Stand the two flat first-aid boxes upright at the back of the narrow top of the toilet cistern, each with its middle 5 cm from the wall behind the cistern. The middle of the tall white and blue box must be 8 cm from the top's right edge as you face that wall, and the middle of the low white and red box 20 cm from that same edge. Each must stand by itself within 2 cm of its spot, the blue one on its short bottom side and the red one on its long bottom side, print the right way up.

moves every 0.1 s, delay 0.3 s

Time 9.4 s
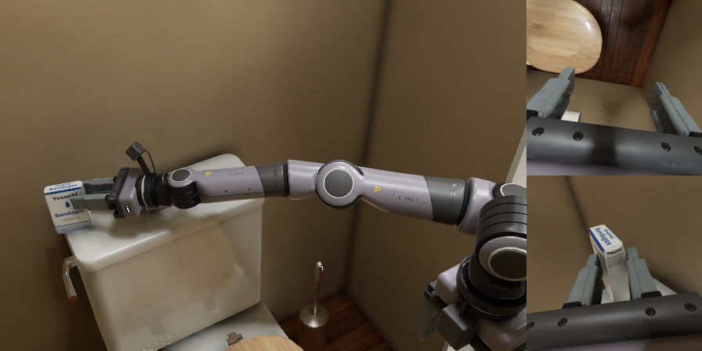C541 R411694457402516510510500600033e536677444 L557654338500600500548500412094e622622317

R500500499500500500497
hold
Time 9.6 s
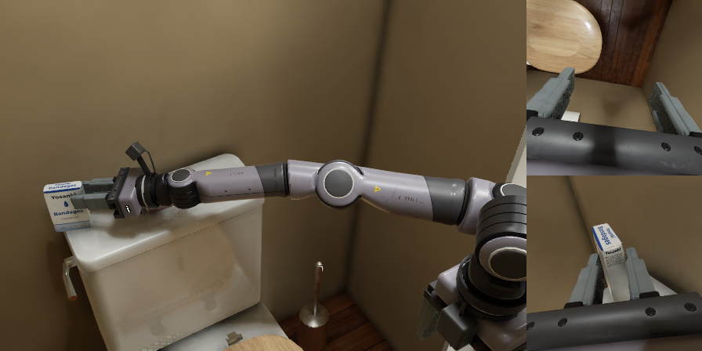C541 R411694457402515510510501600030e536677444 L557654338500600500548500412094e622622317

R500500500500500500497
R500500501500500500497
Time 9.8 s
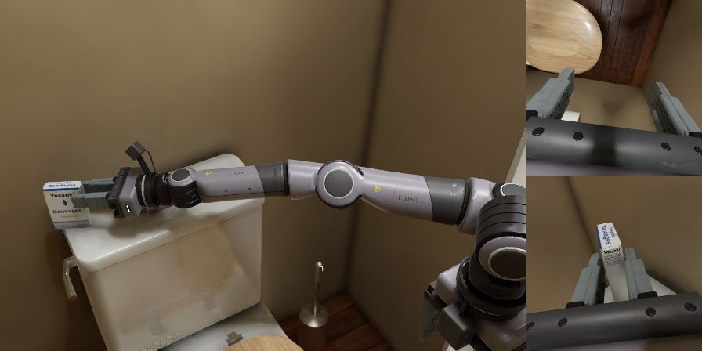C541 R411694457402515510510501600028e536677444 L557654338500600500548500412094e622622317

R500500501500500500497
R500500500500500500497
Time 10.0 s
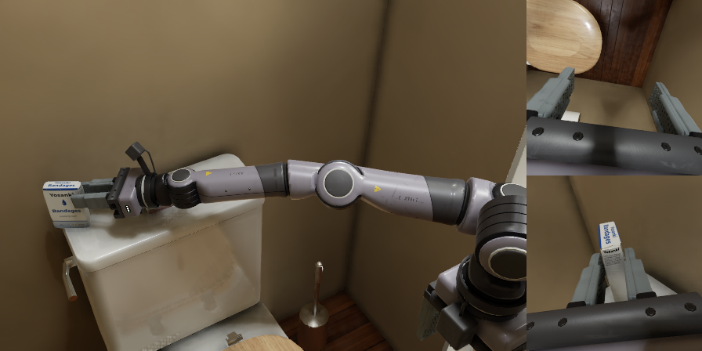C541 R411694457402515510510501600027e536677444 L557654338500600500548500412094e622622317

R500500499500500500497
R500500499500500500497
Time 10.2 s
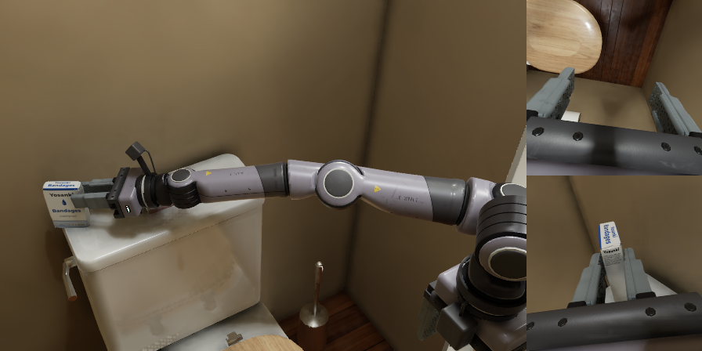C541 R411694457402515510510501600026e536677444 L557654338500600500548500412094e622622317

R500500500500500500497
R500500501500500500497
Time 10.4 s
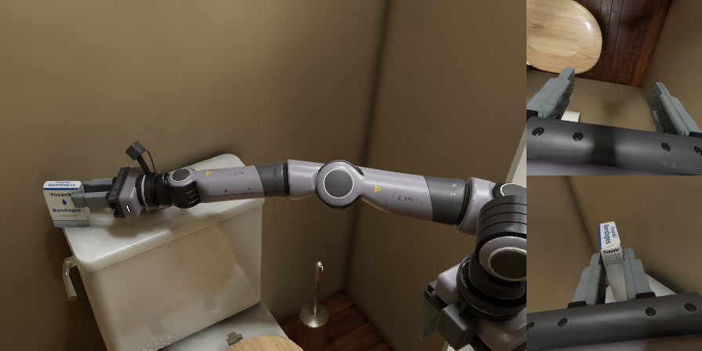C541 R411694457402515510510501600026e536677444 L557654338500600500548500412094e622622317

R502495501
R505490500
R508487499500500500497
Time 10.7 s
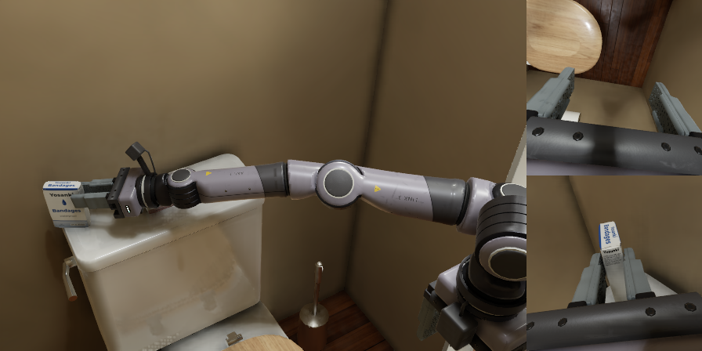C541 R411694457402515510510500600026e536677444 L557654338500600500548500412094e622622317

R509488498500500501500
R506493499
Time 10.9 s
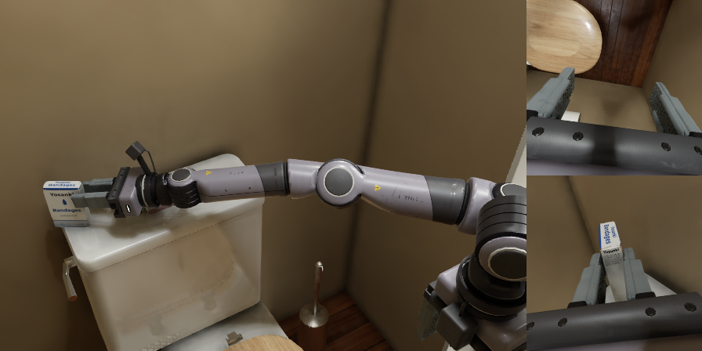C541 R411694457402516510510500600026e536676446 L557654338500600500548500412094e622622317

hold
R500500499
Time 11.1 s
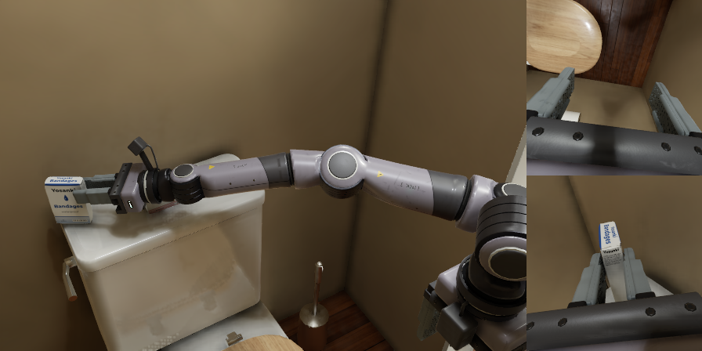C541 R412691457402516510510500599026e538673451 L557654338500600500548500412094e622622317

hold
R500500500
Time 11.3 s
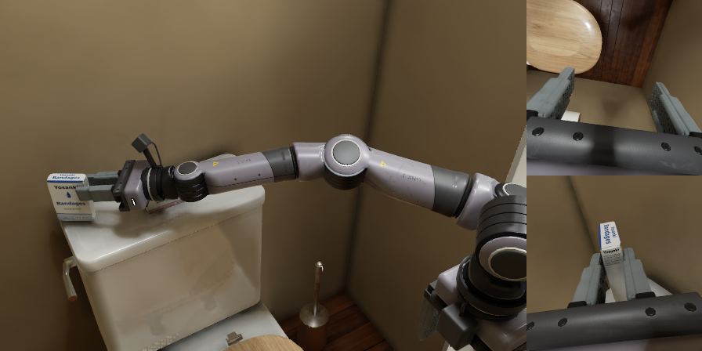C541 R414689457402515510510501599026e540672455 L557654338500600500548500412094e622622317

R500499501
R502494505500499502500
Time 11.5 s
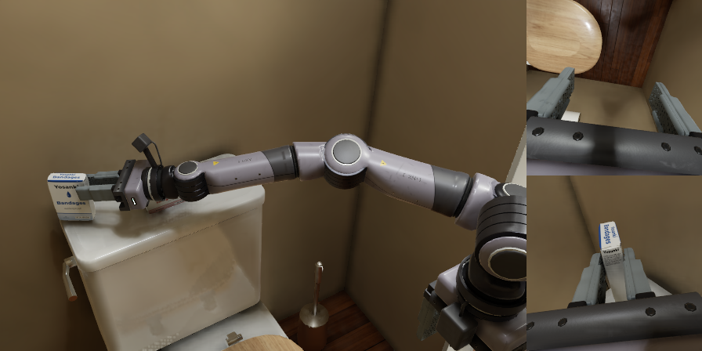C541 R414689457402515510510500599026e540671455 L557654338500600500548500412094e622622317

R504488510500499504500
R509483517500497505500
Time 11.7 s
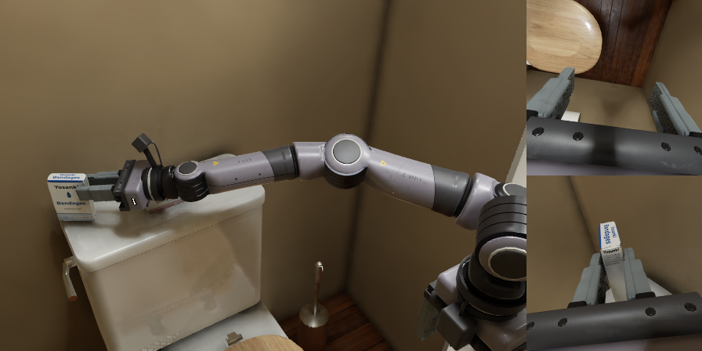C541 R414689457402515510510501599026e540671455 L557654338500600500548500412094e622622317

R515478522501494507500
R524479526500491507500
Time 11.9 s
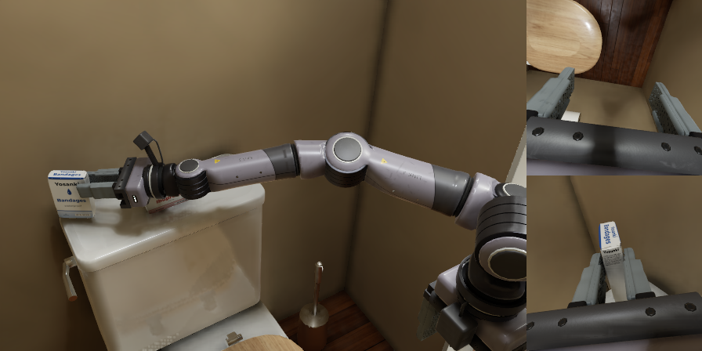C541 R415687458401513509509501600026e540671456 L557654338500600500548500412094e622622317

R531484527500488505500
R536490527500486503497
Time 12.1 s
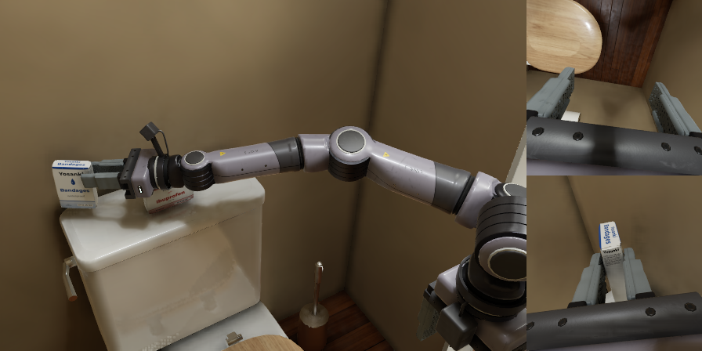C541 R417683462401509506507501600026e542672461 L557654338500600500548500412094e622622317

R539497525500486502500
R540505524500487500497
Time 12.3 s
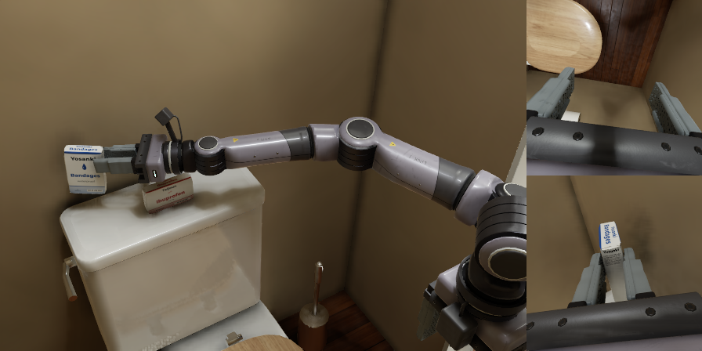C541 R423679468400505499499501600026e548673470 L557654338500600500548500412094e622622317

R540512523501489498500
R539518523501492496497
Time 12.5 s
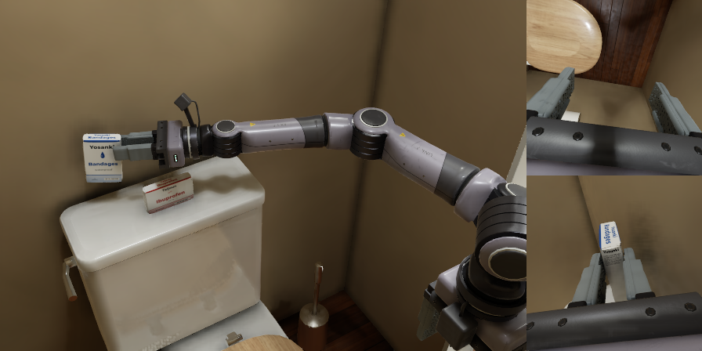C541 R431677474401503489489501599026e556674479 L557654338500600500548500412094e622622317

R538520525501494495500e532521519
R538519526501495495500
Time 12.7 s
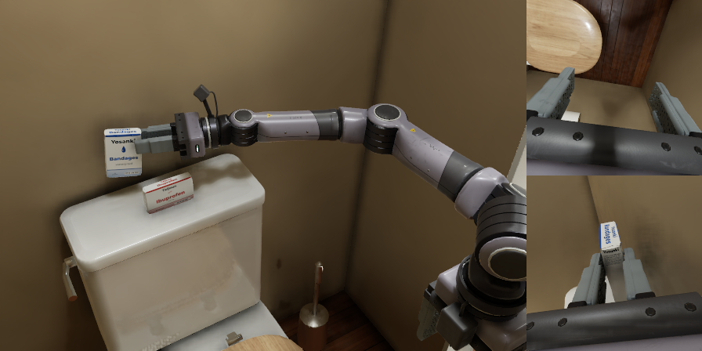C541 R440679479402503480480500598026e564676487 L557654338500600500548500412094e622622317

R538516525502495495500
R538512525501495496500
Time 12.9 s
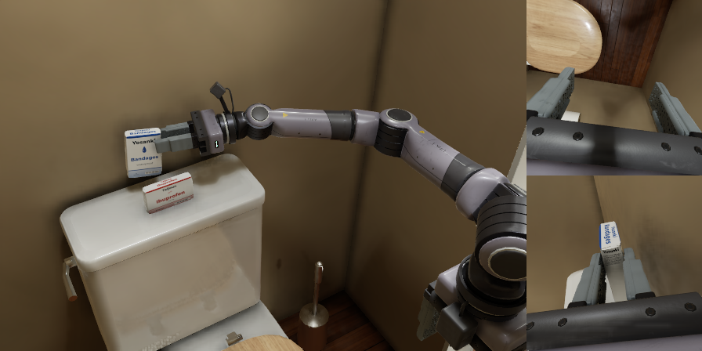C541 R448683484403506475475501597026e571682492 L557654338500600500548500412094e622622317

R538508525501496497500
R534503522501496498500
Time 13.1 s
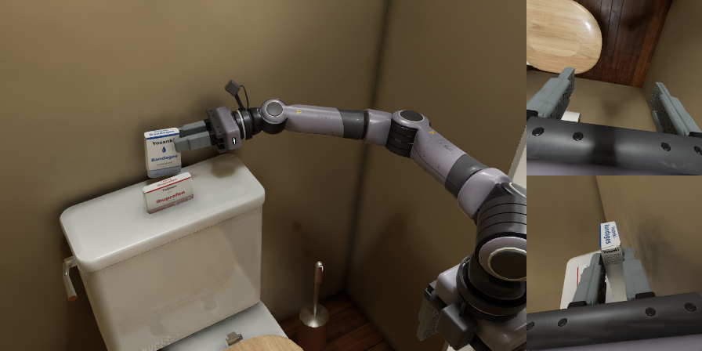C541 R457686490405510471471501596026e579686495 L557654338500600500548500412094e622622317

R528501518501497498497
R518504512500498499500
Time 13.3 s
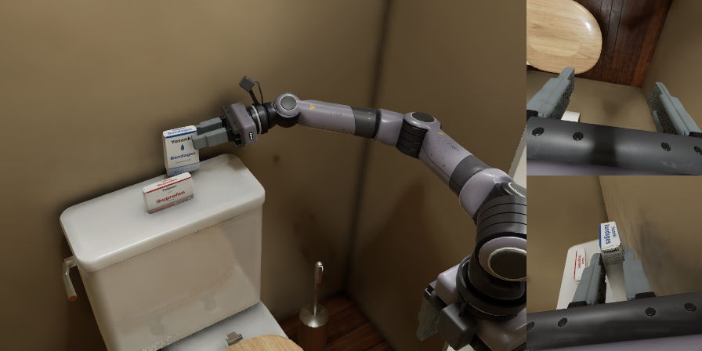C541 R466689495406513468468501595026e586688498 L557654338500600500548500412094e622622317

R510507507
R504505503
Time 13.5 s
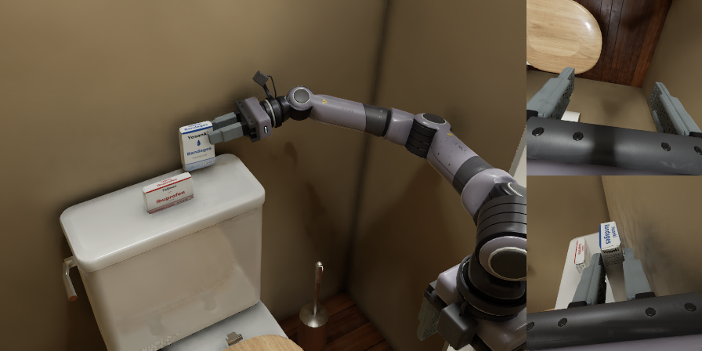C541 R473689500407514466466500594026e592690499 L557654338500600500548500412094e622622317

hold
hold
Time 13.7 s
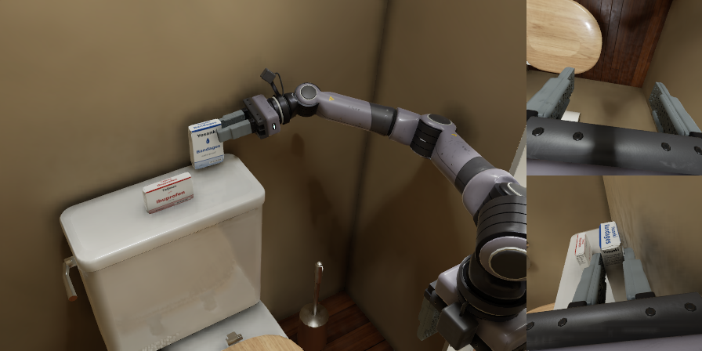C541 R476690502408515465464501593026e595691500 L557654338500600500548500412094e622622317

hold
hold
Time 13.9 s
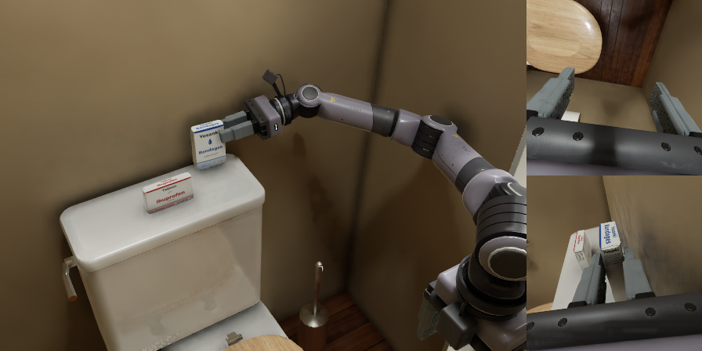C541 R477691503408515465464501593026e596692500 L557654338500600500548500412094e622622317

R500500500
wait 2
R500504502
R500508503
R500510502
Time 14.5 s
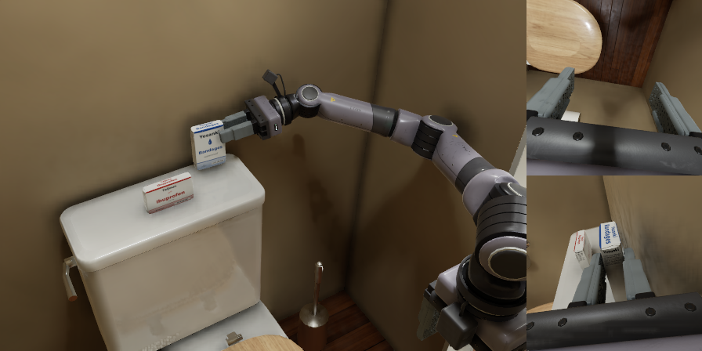C541 R477691503408515465464501593026e596692500 L557654338500600500548500412094e622622317

R500508501
R500505501
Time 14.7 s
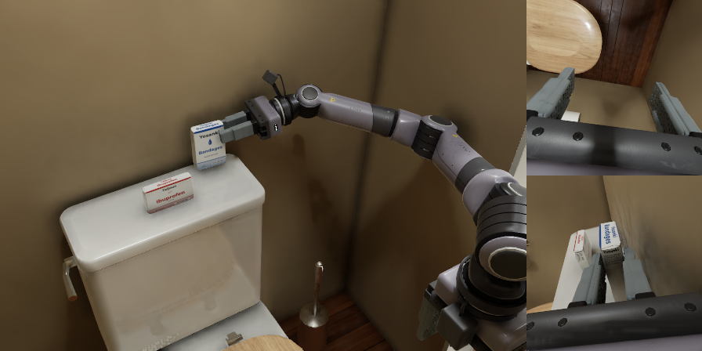C541 R477691503408515465464501593026e596692500 L557654338500600500548500412094e622622317

R500503501500500499497
R500503501500500499497
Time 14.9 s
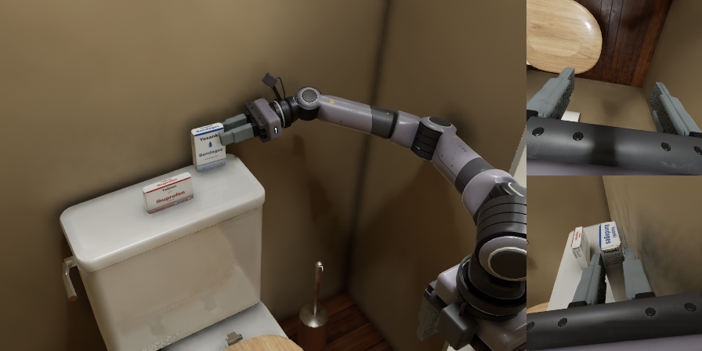C541 R477694503408515465464501593026e595693499 L557654338500600500548500412094e622622317

hold
hold
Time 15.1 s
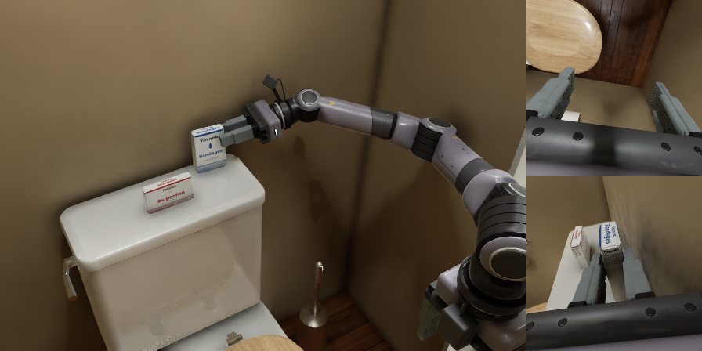C541 R477694503408514465464501593025e595693499 L557654338500600500548500412094e622622317

R500503501500500499497
hold
hold
R500501500500500500497
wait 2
